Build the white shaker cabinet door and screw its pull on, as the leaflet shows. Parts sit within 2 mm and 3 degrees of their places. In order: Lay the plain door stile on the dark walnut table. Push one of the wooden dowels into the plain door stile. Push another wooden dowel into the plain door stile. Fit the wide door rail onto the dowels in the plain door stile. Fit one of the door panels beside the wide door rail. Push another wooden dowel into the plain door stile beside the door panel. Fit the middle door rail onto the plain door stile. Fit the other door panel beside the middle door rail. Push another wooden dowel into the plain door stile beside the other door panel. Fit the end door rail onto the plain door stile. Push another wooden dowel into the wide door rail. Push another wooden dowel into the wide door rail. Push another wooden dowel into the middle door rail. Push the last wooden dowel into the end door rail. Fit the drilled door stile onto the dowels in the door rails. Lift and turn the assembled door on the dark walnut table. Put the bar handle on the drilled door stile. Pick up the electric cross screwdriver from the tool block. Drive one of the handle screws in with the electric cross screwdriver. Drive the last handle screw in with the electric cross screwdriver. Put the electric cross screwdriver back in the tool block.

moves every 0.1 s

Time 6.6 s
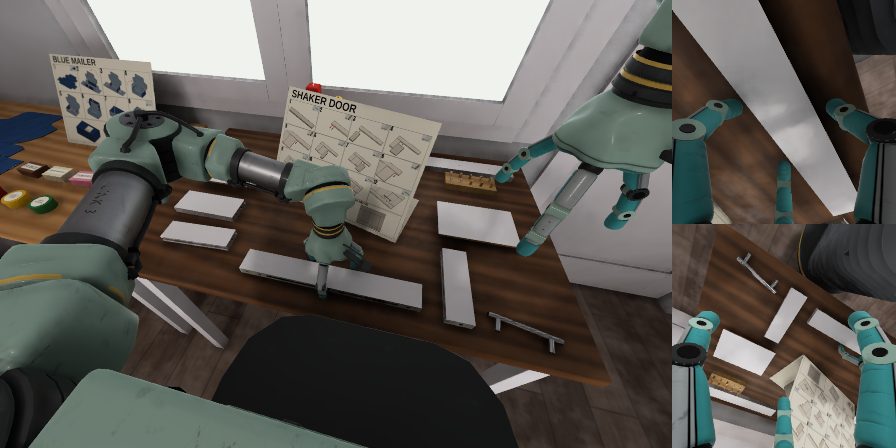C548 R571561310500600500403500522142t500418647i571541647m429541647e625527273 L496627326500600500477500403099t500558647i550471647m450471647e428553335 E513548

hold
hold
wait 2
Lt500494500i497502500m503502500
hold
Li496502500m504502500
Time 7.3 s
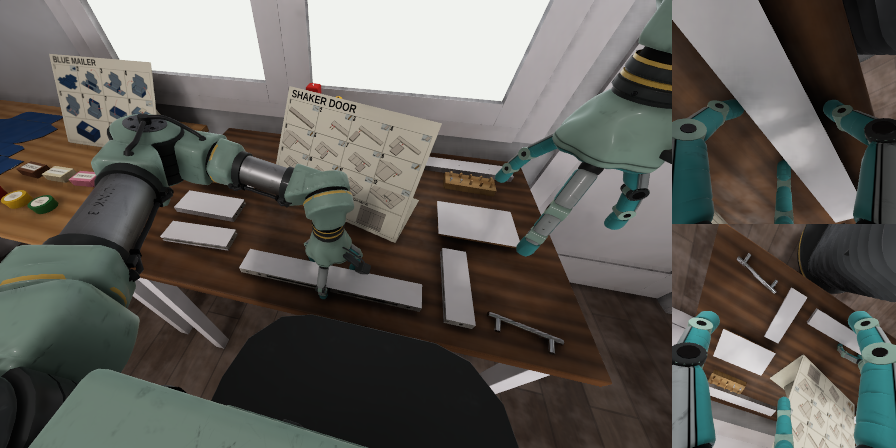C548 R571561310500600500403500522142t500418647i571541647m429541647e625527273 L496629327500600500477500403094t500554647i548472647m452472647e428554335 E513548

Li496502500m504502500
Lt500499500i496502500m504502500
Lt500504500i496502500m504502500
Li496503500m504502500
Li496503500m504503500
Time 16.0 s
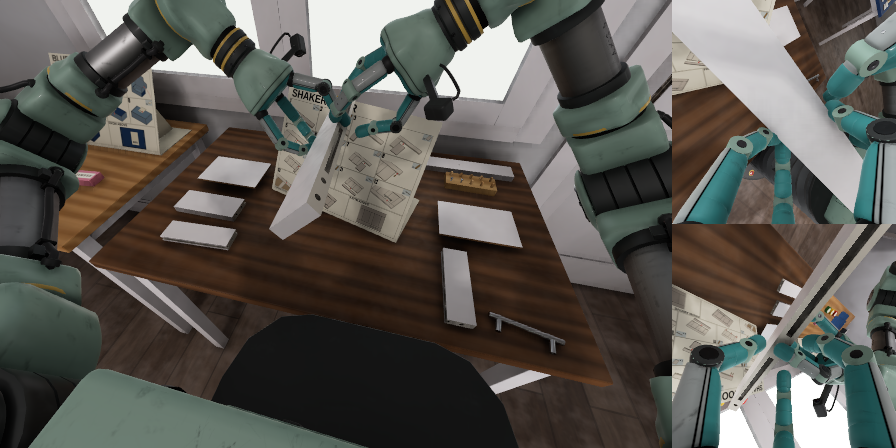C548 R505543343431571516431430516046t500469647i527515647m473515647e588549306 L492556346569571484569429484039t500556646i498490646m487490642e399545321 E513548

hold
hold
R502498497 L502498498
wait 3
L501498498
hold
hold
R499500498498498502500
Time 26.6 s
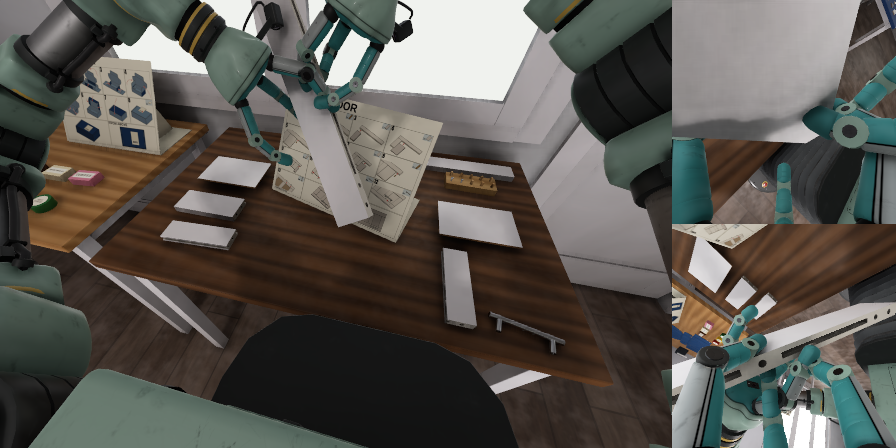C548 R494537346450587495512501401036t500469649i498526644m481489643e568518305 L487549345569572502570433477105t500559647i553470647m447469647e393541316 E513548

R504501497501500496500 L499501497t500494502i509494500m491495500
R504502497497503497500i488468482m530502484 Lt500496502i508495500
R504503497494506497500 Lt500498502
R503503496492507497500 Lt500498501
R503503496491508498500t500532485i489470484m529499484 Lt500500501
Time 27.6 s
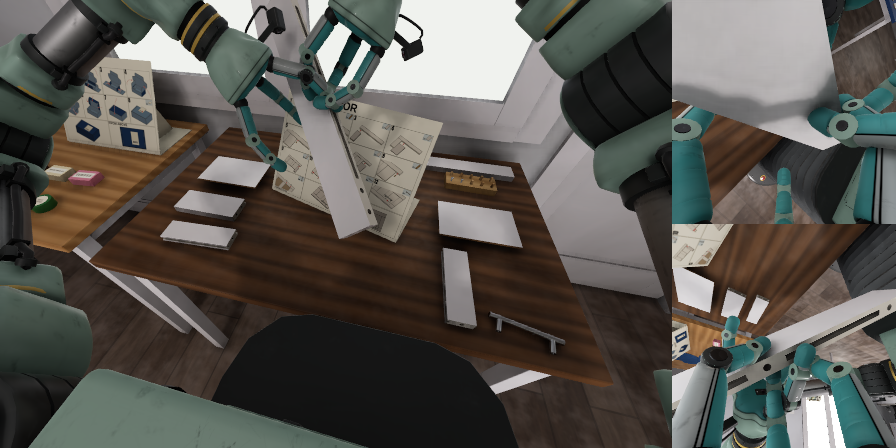C548 R495539345449585485487476404026t500475648i498520642m482496644e566520306 L487550345568573497571433479124t500568648i561464647m438464647e393541317 E513548

R502503496489510499500i487482488m526488481 Lt500503498
R501503496489510500500i487484489m525486481
R501503496489511500500i488488491m524484481 Lt500502499
R501503496488511500500t501526487i490491493m524483481 Lt500502499
R501503496488511499500t501526487i492493495m523482480 Lt500503499
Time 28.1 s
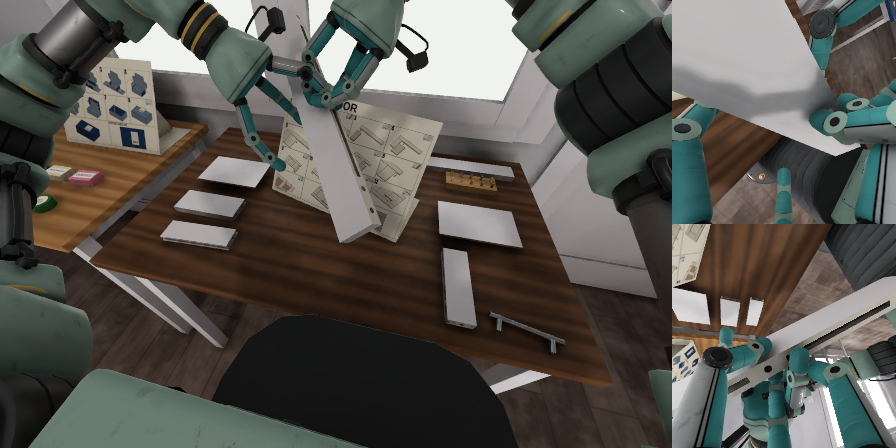C548 R495540344447582480475463411023t500476648i494516639m483498644e567522306 L486550345568573496571433479125t500570647i561464647m438464647e394541317 E513548

R501502496488510499500t501526487i495494496
hold
R501500498495504500500t501527486i498495498m523481480 Lt500503500
hold
hold
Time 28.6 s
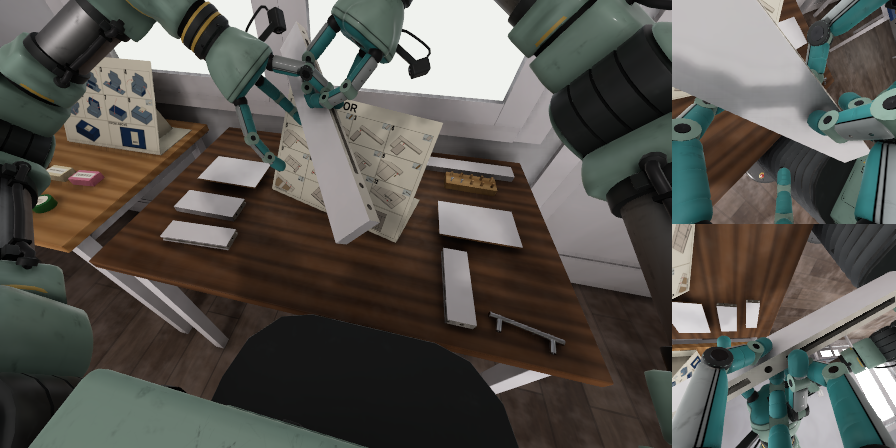C548 R495541343445580476467454418021t500477648i492514638m484499644e567524307 L487550345568574495571433479126t500572646i561464647m438464647e394540317 E513548

R501499499500501500500
hold
hold
R501500498496504500500
R501501497492507500500
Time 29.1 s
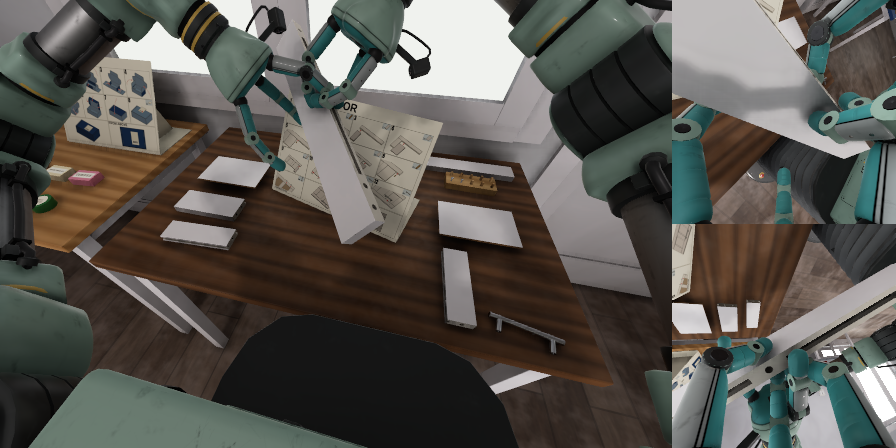C548 R495541343445580477466453419020t500477648i493514638m484500644e567524307 L487550345568574495571433479126t500572646i561464647m438464647e394540317 E513548

R501502496488510500500
R501501496487512500500
R501501496487512500500
R501501495487512500500t501526486i498498499
R501501495486512500500
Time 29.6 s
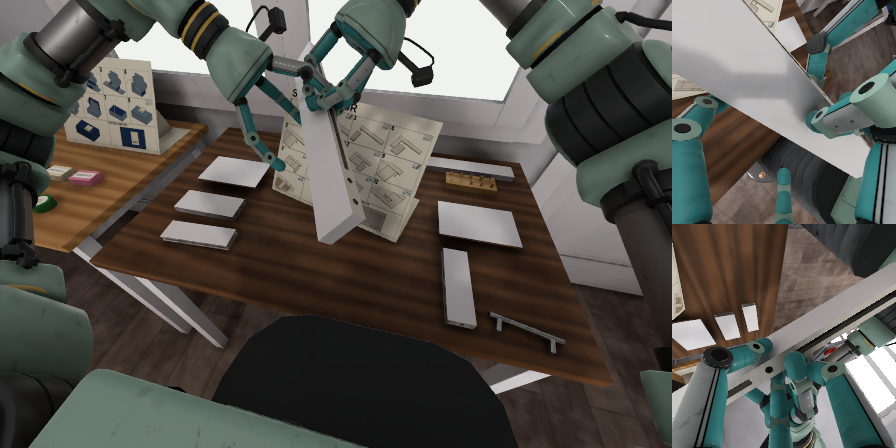C548 R495541342441576472454441434019t500477647i492512637m484500644e568527308 L487550345568574495571433479126t500572646i561464647m438464647e394540317 E513548

R501501495486512500500
R501500495486512500500
R501500495487511500500
R500500494487511500500
R500500494487511500500
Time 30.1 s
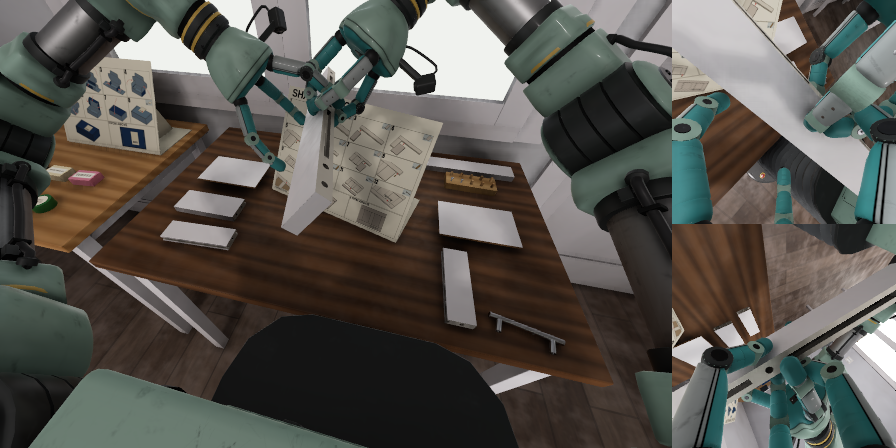C548 R494542341437571468445430454019t500477647i492512637m484500644e570531308 L487550345567574495571433478127t500573646i561464647m438464647e394540317 E513548

R500500494487511500500
R500500495486511501500 Lt500500501
R500499495486511500500t501526487i498482493m523481481
R500499495487510500500 Lt500499500
R500499495491508500500t501526487i500491497m522479480
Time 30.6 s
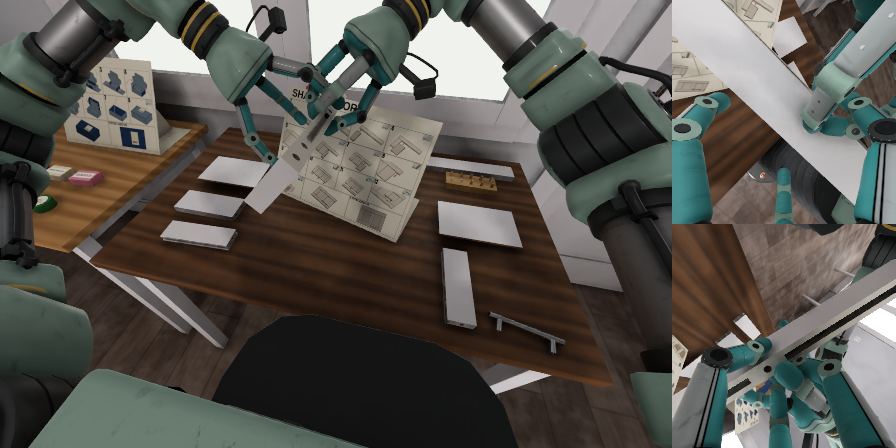C548 R494542340432565465440424476017t500476648i493506636m484500644e571535309 L487550345567574495571433478127t500572647i561464647m438464647e394540317 E513548

Rt501527486i499495498
R501498497t501527486i498497498m521480480
hold
Rt501527486i497497497
hold
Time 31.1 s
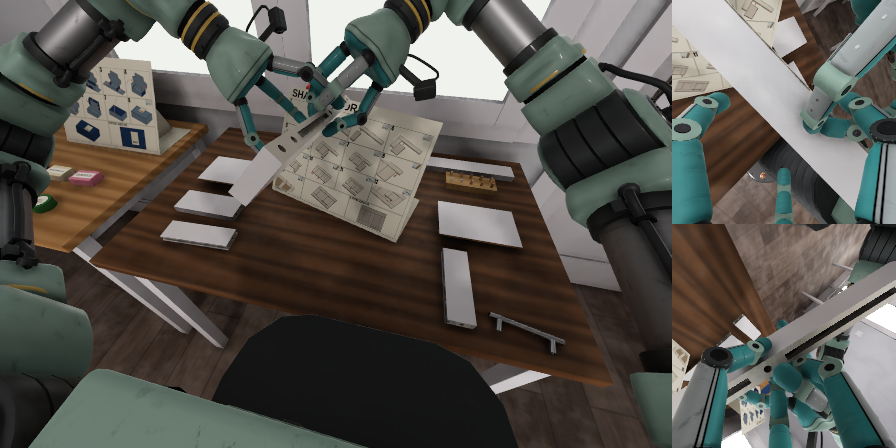C548 R494542339431564466439423480018t500476648i492507636m484499644e572537309 L487550345567574495571433478127t500572646i561464647m438464647e394540317 E513548

Rt501527486i497499497
hold
Rt501527486i496500497 L501498498498500500500t500491500i493504500m507504500
Rt501527487i498486495m523482481 L501498497495500499500t500488500i490506500m510506500
L502498496491500499500t500489500i490506500m510506500
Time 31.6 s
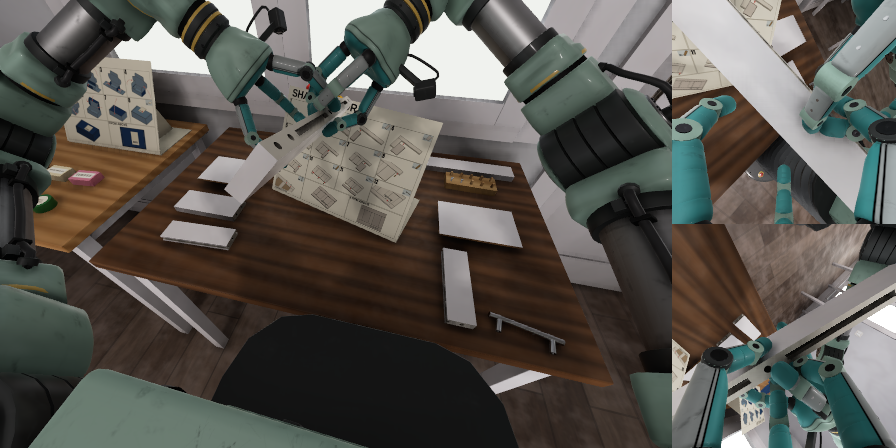C548 R494542339431564466439423480017t500476648i492506636m484499644e572537309 L487549344568573493571432480109t500563647i554469647m446469647e394540317 E513548

L502499496489501498500t500493500i496502500m504502500
Rt501527486i499495497m521480480 L502499496488501498500t500502501
L502499496488501498500t500500501i491505500m509505500
L502498496488500499500t500502500i499501500m502501500
L503498496488500499500t500498500i497502500m503502500
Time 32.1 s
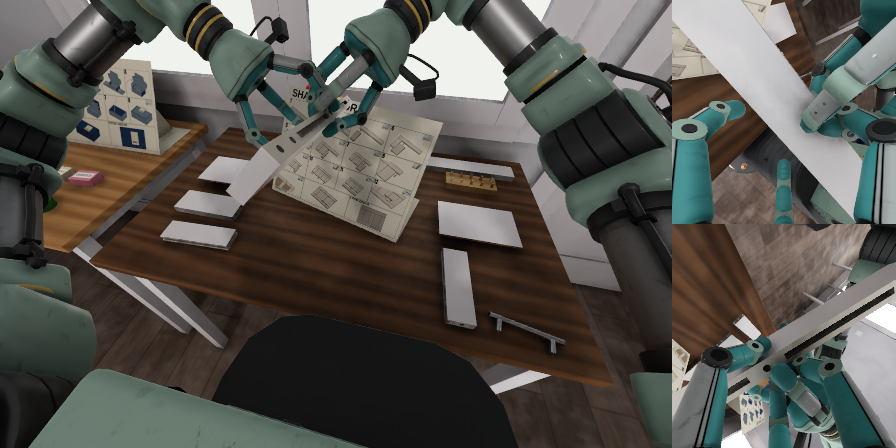C548 R494542339431564466439423480017t500475648i493506636m484499644e572537309 L487549343569569481569428491098t500561647i548472647m452472647e396542319 E513548

L503498495488501499500t500497500i503499500m497498500
Rt501527487i497496498 L503499495488501499500t500497500
L502499495488501499500
L502499496487501499500
Rt501527487i497497497 L502498496487501499500
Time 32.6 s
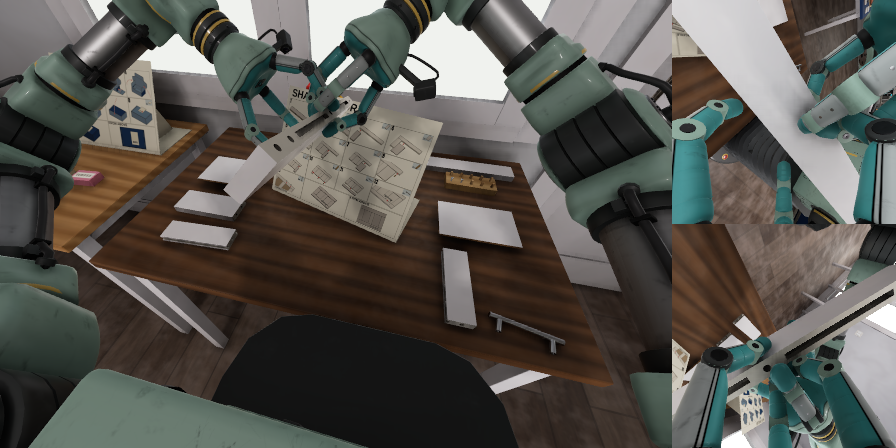C548 R494542339431564466439423480018t500475648i492506636m484499644e572537309 L488549342570564469568427502099t500558647i550472647m450471647e398544321 E513548

L502498496488501499500
Rt501527487i496498497 L502498495490501499500
Rt501527487i499488495m522482481 L502499496
hold
Rt501527487i499493497m522481480 L501499498499500500500
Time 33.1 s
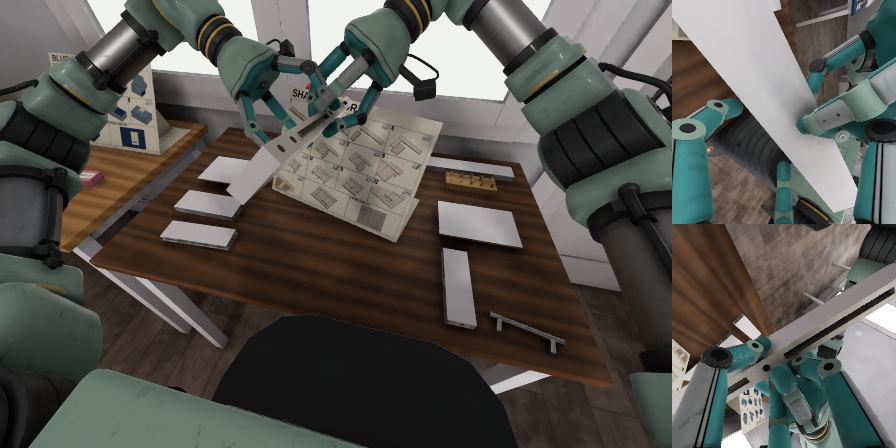C548 R494542339431564466439423480017t500475648i492505636m484499644e572537309 L488549340570560461567427509099t500558647i550472647m450471647e399545322 E513548

Rt501527486i498495497
Rt501527487i497496497
Lt500496500i497501500m503502500
Lt500495500i496502500
Rt501527487i497497497 Lm504502500
